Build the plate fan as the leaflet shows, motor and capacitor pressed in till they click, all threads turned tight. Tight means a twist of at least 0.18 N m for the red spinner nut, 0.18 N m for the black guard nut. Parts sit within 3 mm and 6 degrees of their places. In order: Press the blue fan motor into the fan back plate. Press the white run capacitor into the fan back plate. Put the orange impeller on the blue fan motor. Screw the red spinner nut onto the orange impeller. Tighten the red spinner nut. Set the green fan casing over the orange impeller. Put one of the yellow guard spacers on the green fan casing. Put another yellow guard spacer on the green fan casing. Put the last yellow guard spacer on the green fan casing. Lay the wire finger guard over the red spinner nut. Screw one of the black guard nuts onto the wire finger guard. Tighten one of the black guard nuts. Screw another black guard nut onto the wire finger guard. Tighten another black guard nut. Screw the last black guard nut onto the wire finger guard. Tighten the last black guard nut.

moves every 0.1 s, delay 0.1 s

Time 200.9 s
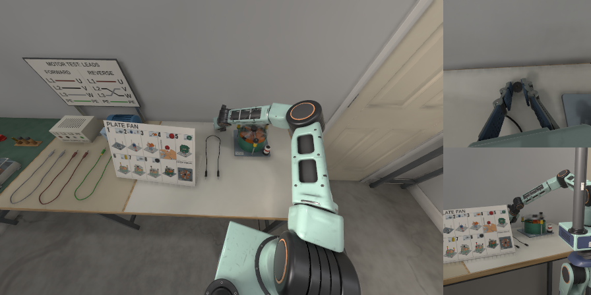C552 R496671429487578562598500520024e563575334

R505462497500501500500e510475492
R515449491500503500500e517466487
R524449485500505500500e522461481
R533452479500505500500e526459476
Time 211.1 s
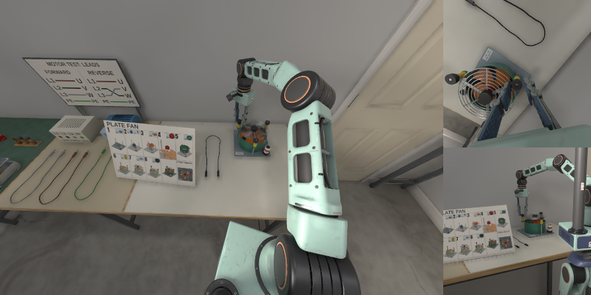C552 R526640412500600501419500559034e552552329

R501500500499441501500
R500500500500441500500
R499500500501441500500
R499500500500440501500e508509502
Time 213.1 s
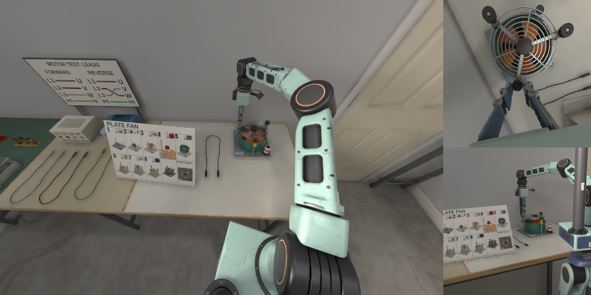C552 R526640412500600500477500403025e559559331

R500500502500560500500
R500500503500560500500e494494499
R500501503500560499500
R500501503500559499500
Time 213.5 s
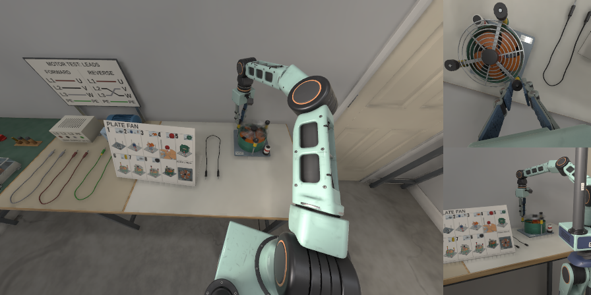C552 R526640412499600500409499458025e556556330

R500501503501559499500e494494499
R501501503501559499500
R501501502501559499500
R501501502500560499500
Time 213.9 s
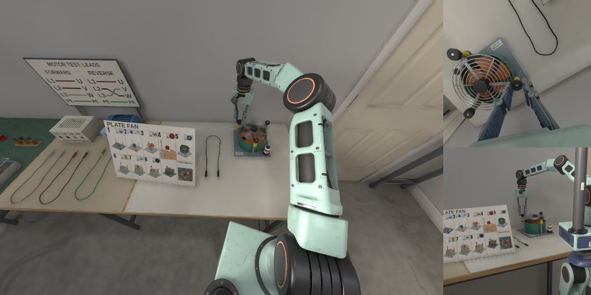C552 R526640412500600500410500544025e553554330

R501501502500560499500e491497499
R501501502500559498500
R501501502500559498500
R501501502500559499500
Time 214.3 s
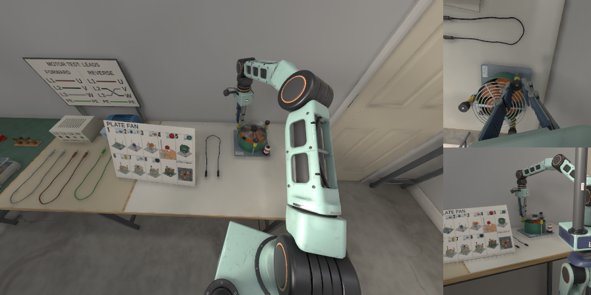C552 R526640412500600500479500598025e549551329

R501501502501559499500e492496500
R501501502500560498500
R501501502500560499500
R501501502500556499500
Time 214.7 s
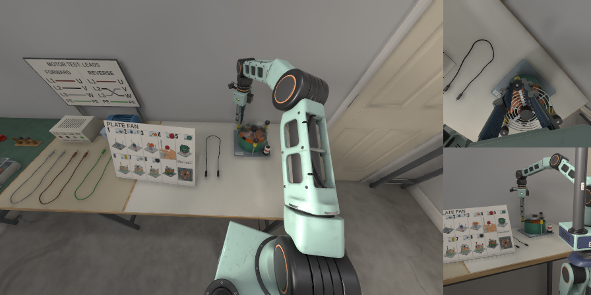C552 R526640412500600499563501577025e545550329

R501501502501536499500
hold
hold
R501501502500500499500
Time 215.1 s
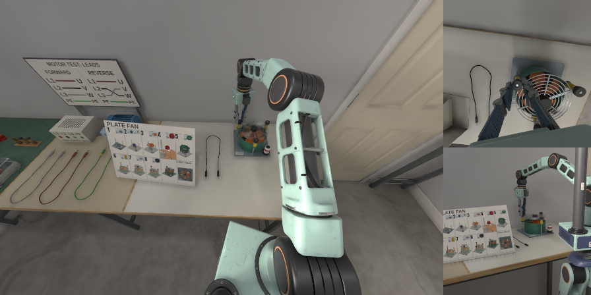C552 R526640412500600499594500534025e542549329

hold
hold
R500500500500500500500
hold
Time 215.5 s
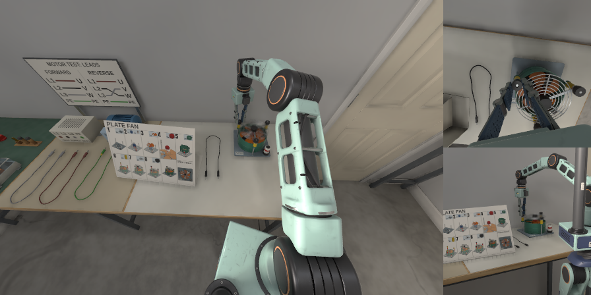C552 R526640412500600499594500534025e541549329

hold
hold
R501501501501475500510
R501501502501450500509
R501501502500441501500
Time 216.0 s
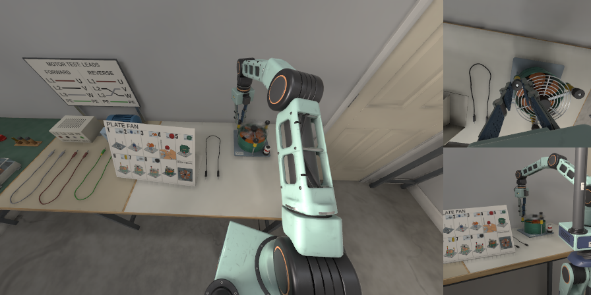C552 R526640412500600499588500547026e542549329

R500500501500440501500
R500500500500440501500e512504501
R500499499500440501500
R500500500500441501500
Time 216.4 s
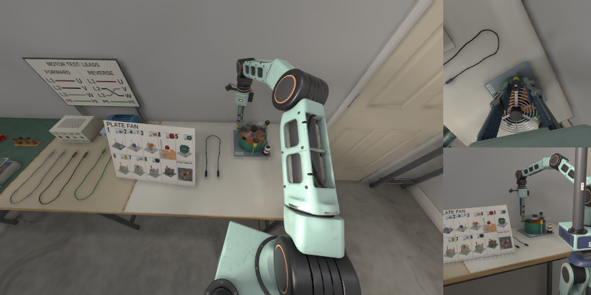C552 R526640412501600500518500598034e546551329

R499500500501441501500
R500500500501441500500e511504501
R500500500500441500500
R500501500500441501500
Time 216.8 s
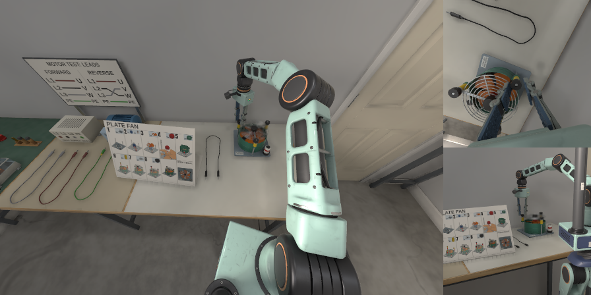C552 R526640412500600501434500575034e551552329

R500500500500441501500
R500500499500441500500
R500500500500440500500e509508502
R500500500500441500500
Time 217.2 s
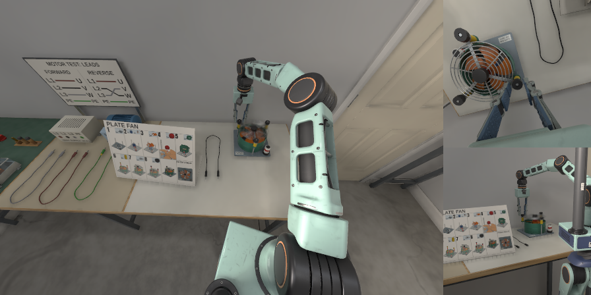C552 R526640412500600501400500495034e554554330

R501500500500442501500
R500500500500441501500
R500500500500440500500
R499500500500441500500e506509501
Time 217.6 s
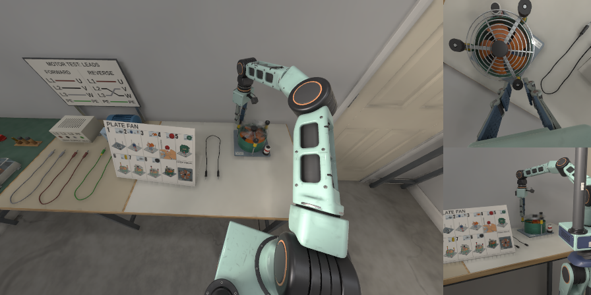C552 R526640412499600500442500419034e557557330

R499500500500441501500
R501500500500441501500
R501500500501441500500
R500499500501441500500
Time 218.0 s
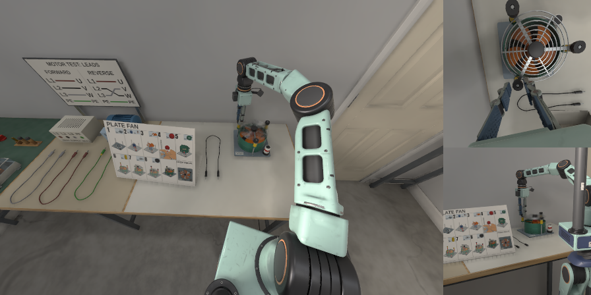C552 R526640412499600499527499404034e559561331

R499500500500448500488e504508501
R499501500500490500500
R500501500500535500500
R500499500500556500500
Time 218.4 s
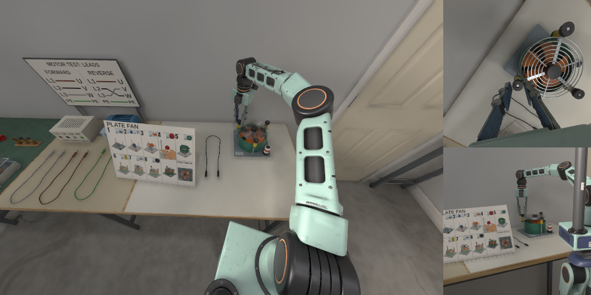C552 R526640412500600499575499434025e561563331

R499499501500560500500
R499499501500559499496e496495499
R499499501500559499500
R499499502500559500500
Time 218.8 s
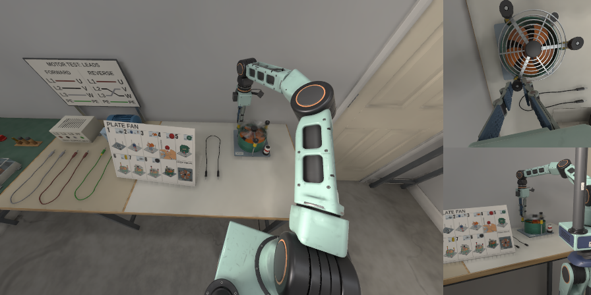C552 R526640412500600500499500400025e559560331

R499500502500560500500
R499500502500559500500
R499500503500560499500e493496499
R499500503501559499500
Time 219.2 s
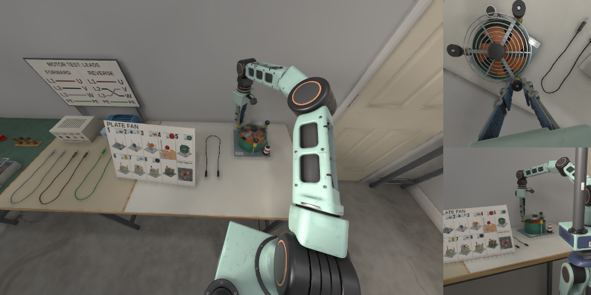C552 R526640411499600500421499439025e556556330

R500500503501559499500
R500500503501559499500
R501500503501560499500e493495499
R501500503501560499500
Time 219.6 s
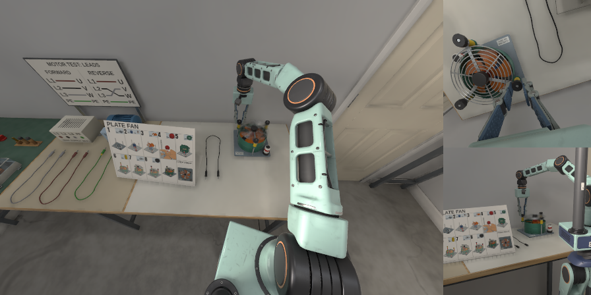C552 R526640411500600500403500523025e553554330

R501500503501560499500
R501500503500559499500
R502500503500559499500
R502500503500560499500e491497500
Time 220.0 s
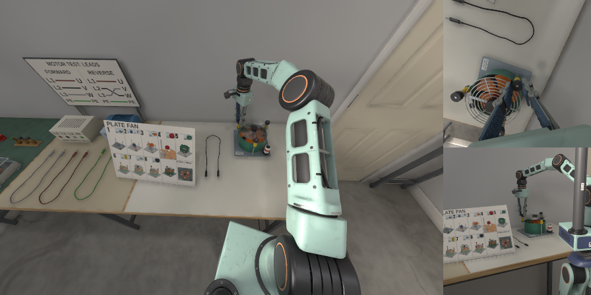C552 R526640412500600500457500590025e549551329

R502500502500560498500
R502501502500559498500
R502501502500560498500
R502501502500559499500e492498499
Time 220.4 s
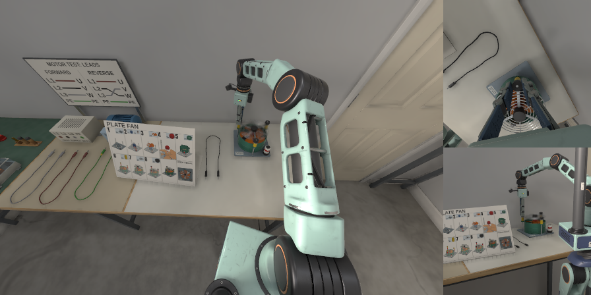C552 R526640412500600499545501589025e545550329

R502501501500555499500
R502501501500535499500
R502501501500512499500
hold
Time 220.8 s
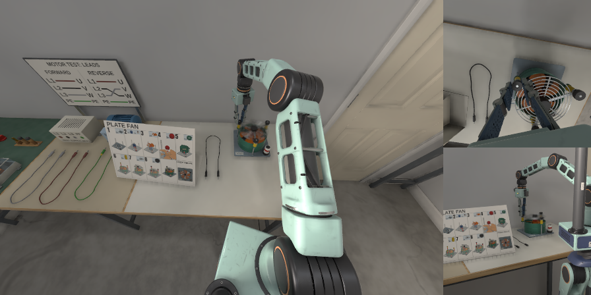C552 R526640412499600499593501536025e542550329

hold
R501501501501475499510
R501500501501450500509
R501500500500441500500e512503500
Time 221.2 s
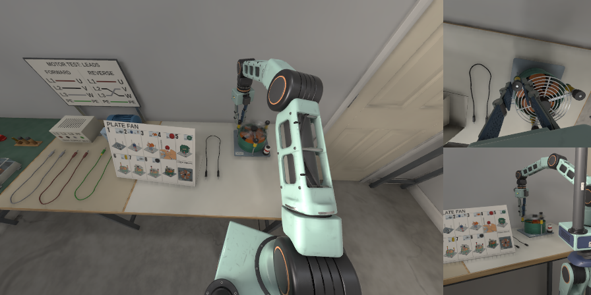C552 R526640412500600500588500548028e542549329

R500500500500440500500
R500500500500441501500
R500500500500441501500
R500500500500441501500
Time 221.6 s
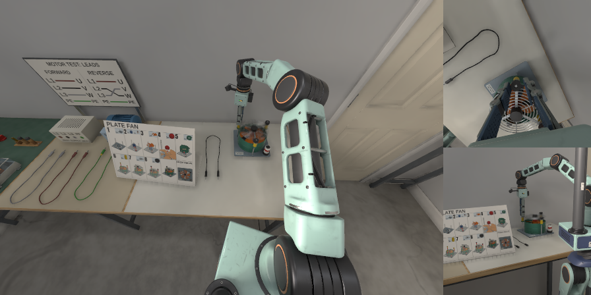C552 R526640412500600500518500598034e546551329

R499500500500440501500e512505500
R500500500501441500500
R501500499500441500500
R500499500500441501500
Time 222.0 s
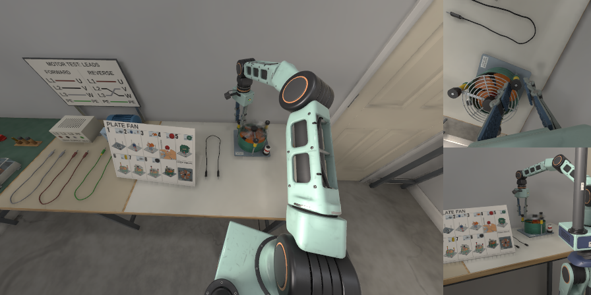C552 R526640412500600501434500575034e551552329

R500500500500441501500
R500501500500441500500e510508502
R499500500500441500500
R500500500500441501500
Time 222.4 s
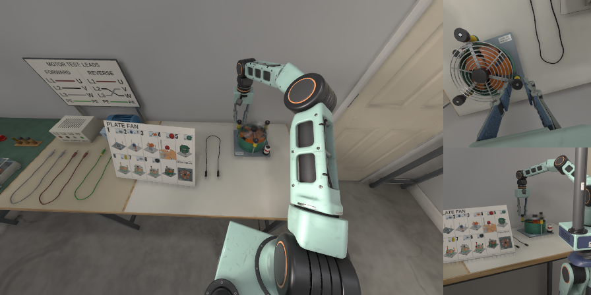C552 R526640412500600501400500495034e554555330

R500500499500440501500
R500500500500441500500
R500500500500441500500e506509502
R500500500500441501500
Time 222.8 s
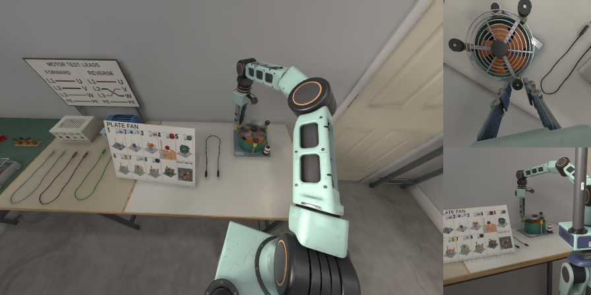C552 R526640412500600500441500419034e557558331

R501500500500441501500
R500500500501440500500
R500500500501440500500e505508502
R500500500500441500500
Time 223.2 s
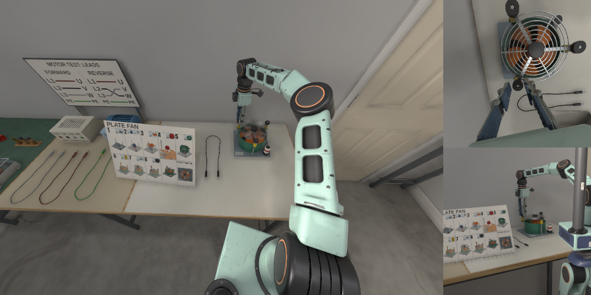C552 R526641412500600500527500404034e560561331

R500500500500450500488
R499500500500490500500
R500500500500535500500
R500500501500556500500e498495499
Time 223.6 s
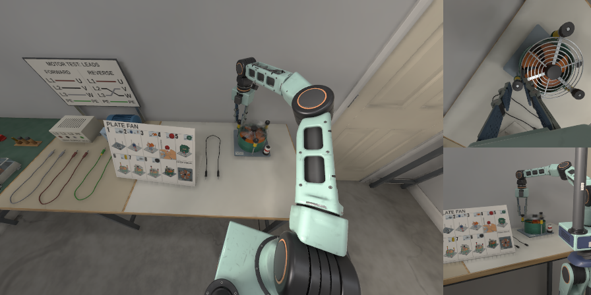C552 R526640412500600499576499435025e560562332

R500500501500560500500
R499500501500560500496
R499500501500560499500
R499500502500559499500e494495499
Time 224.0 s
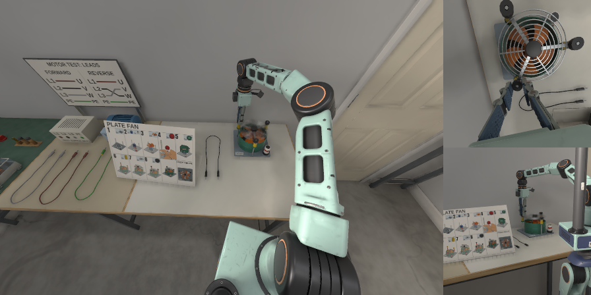C552 R526641412499600500499500400025e559560331

R499500502500560499500
R499500502500559500500
R499500503501560500500
R500501503501560499500e495495499
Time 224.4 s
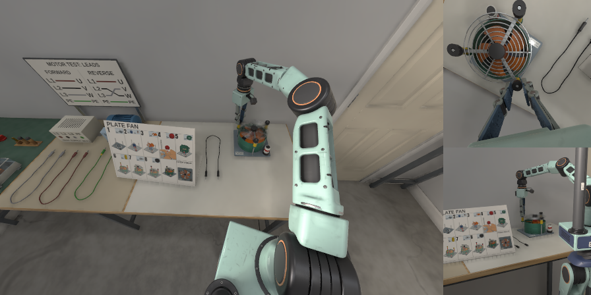C552 R526640412500600500421499438025e556557331

R500501503500560499500
R500501503500559499500
R500501503501560499500
R501501503501560499500
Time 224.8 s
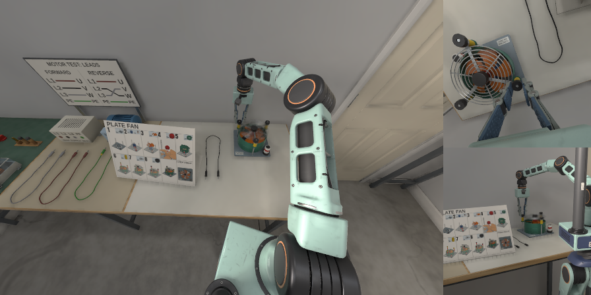C552 R526640412500600499403500523025e553555330

R501501503501560499500
R501501503500560499500e492497499
R502501503500559498500
R502501503500560498500
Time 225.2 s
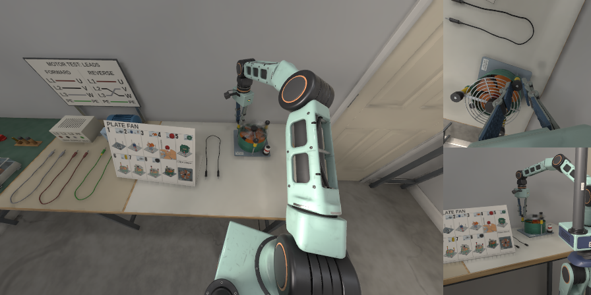C552 R526640412500600500458500591025e550552329

R502501502500560498500
R502501502500559499500e493497499
R502501502500559499500
R502501502500560499500
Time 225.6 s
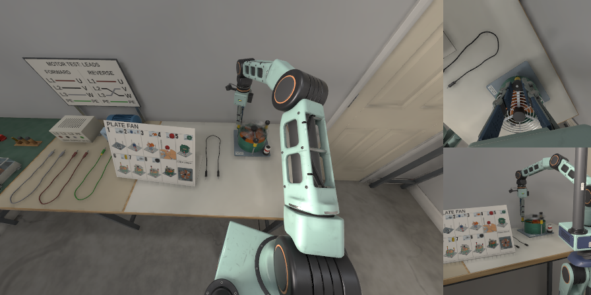C552 R526640412500600499544501590025e545551329

R502501501500555498500
R502501501500535498500
R502501501500513499500
hold
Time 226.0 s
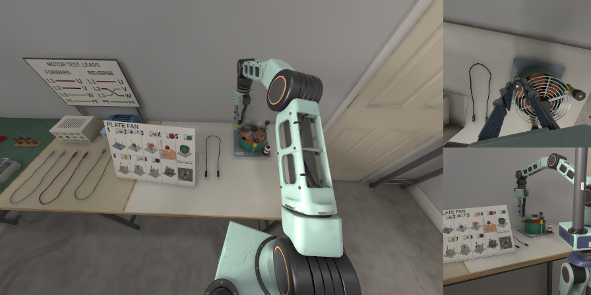C552 R526640412500600499593500536025e541550329

hold
R500500500500500500500
hold
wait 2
R501501501501476500510
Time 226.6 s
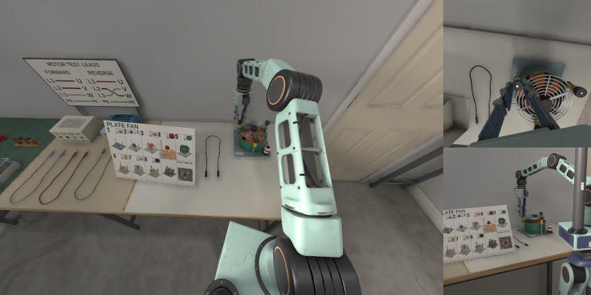C552 R526640412500600499594501534025e541550329

R501501501501453500509
R502501501500445500500
R500501500500444500500
R499500500500444501500e512503500
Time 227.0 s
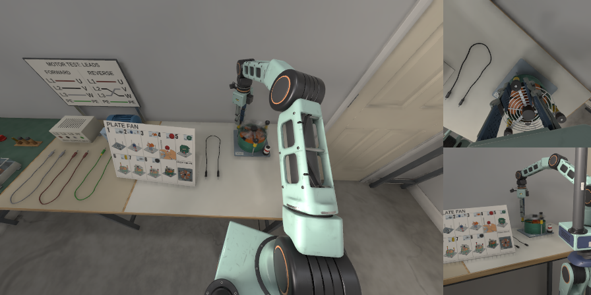C552 R526641412501600500553500585034e543550329

R500499500500443501500
R501500500500444501500
R499500499500444501500
R499500499500444501500
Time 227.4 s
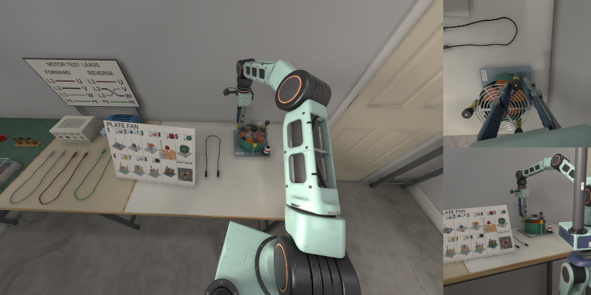C552 R526641412500600500471500596034e548551329

R500500500500444500500e511506501
R500500500500444500500
R500500500500445501500
R500500500500444501500
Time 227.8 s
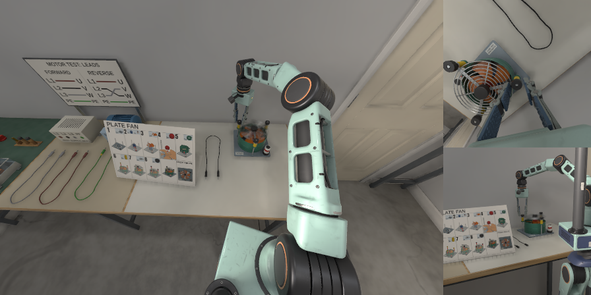C552 R526641412500600501409500542034e552553330

R500500500500444501500
R500500500500444501500
R500500500500444500500e509508501
R500500500501444500500
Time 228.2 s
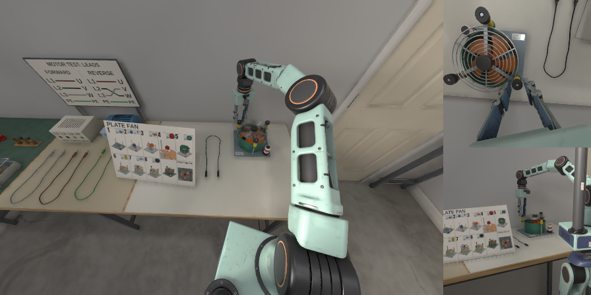C552 R526641412500600500409500459034e555555330

R500500500500444501500
R500500500500444500500
R500500500500445500500
R500500500500444501500
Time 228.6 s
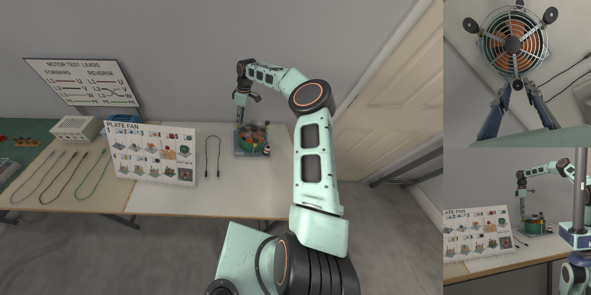C552 R526641412500600500470500405034e558558331

R500500500500444501500e506508501
R500500500500444500500
R500500500501444500500
R500500500501444501500
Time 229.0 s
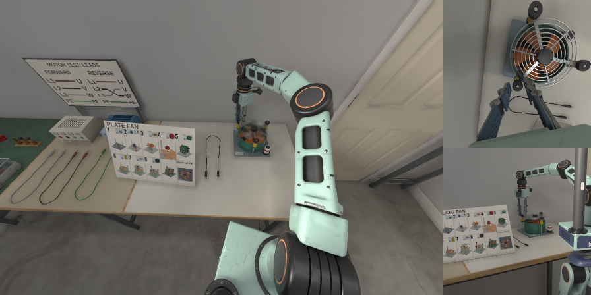C552 R526641412500600499552500415034e560561331

R500500500500445501500e504509502
R500500500500445500500
R500500500500448500500
R501500500500468500500
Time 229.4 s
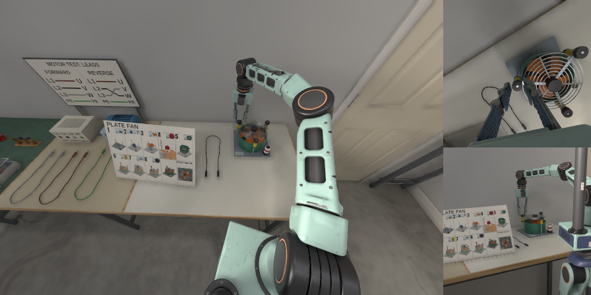C552 R526641412500600499598500481034e561564332

R500500500500488500500
hold
hold
R500500500500525500481
